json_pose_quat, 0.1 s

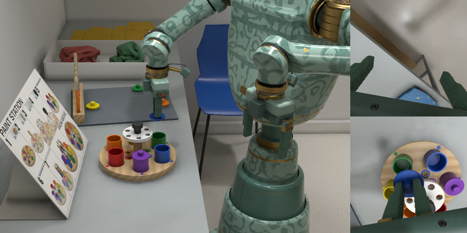R 423 -94 159, 1 -1 -100, 32 95 0, 16. L 410 370 272, 1 0 -100, 0 100 0, 110. Base. Camera 1136 1109 843, -49 -75 -45, -84 54 1
{"right": {"position": [0.423, -0.094, 0.159], "rotation": [0.003, 0.160, 0.987, -0.002], "gripper": 0.016}, "left": {"position": [0.410, 0.370, 0.272], "rotation": [0.004, 0.000, 1.000, -0.001], "gripper": 0.110}, "base": [0.000, 0.000, 0.000]}

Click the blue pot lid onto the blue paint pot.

{"right": {"position": [0.439, -0.044, 0.147], "rotation": [0.004, 0.158, 0.987, 0.003], "gripper": 0.008}}
